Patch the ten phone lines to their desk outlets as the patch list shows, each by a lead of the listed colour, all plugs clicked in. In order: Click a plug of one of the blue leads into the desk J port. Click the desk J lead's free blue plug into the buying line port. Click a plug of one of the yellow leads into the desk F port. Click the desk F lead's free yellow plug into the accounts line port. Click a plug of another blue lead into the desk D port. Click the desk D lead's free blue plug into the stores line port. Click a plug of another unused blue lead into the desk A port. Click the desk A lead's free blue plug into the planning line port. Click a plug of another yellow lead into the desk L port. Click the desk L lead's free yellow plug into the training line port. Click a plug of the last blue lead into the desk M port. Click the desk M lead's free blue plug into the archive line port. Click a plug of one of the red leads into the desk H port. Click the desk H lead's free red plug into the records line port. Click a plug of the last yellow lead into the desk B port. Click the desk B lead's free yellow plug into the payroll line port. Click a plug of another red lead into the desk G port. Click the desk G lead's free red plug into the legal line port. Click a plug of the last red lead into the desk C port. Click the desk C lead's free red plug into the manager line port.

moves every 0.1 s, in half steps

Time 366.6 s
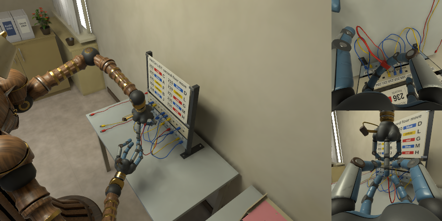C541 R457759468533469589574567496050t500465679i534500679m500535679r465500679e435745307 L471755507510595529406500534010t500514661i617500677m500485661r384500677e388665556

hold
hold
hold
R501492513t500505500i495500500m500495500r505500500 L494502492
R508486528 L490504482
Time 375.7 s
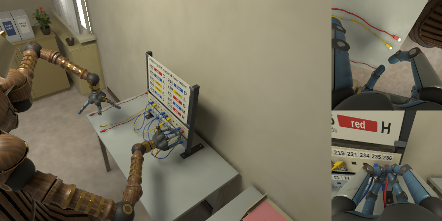C541 R523769500586503551539560431002t500490677i512500678m500512677r490499677e454750361 L382783567500600500524500403020t500520663i640500663m500480663r354500658e287673589

R500498497
hold
hold
R499498496
R497498494
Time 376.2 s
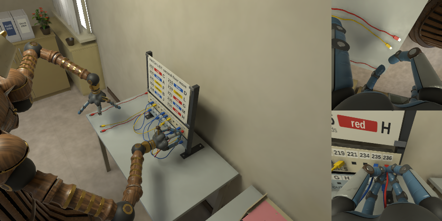C541 R523769500586503551539560431002t500490677i512500678m500511677r490499677e454750360 L382783567500600500524500403020t500520663i640500663m500480663r354500658e287673589

hold
Rm500482488
R496498496t500505496i488500492m500489492r511501492
Rt500494500i501500498m500502498r498501498
Rt500487502i510500501m500511501r488501501
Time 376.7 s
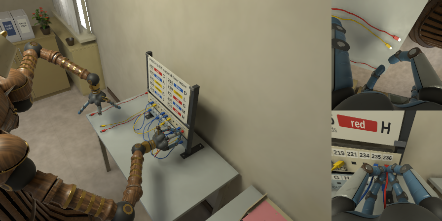C541 R523769499586503551539560431006t500487676i513500677m499512676r489499676e454750360 L382783567500600500524500403020t500520663i640500663m500480663r354500658e287673588

Rt500487503i512500502m501513503r486501503
hold
Rm500504501r495501501
Ri501500500
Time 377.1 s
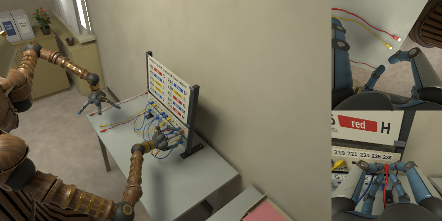C541 R522769499586503551539560431028t500476679i524500679m500524679r476500679e454750360 L382783567500600500524500403020t500520663i640500663m500480663r354500658e287673588

hold
hold
R487496487t500498499i503500500m500503500r497500500 L500498486
R473494479t500496499i504500500m500505500r496500500 L500506475
R458492466t500497500i504500500e493508470 L500530475e521520510
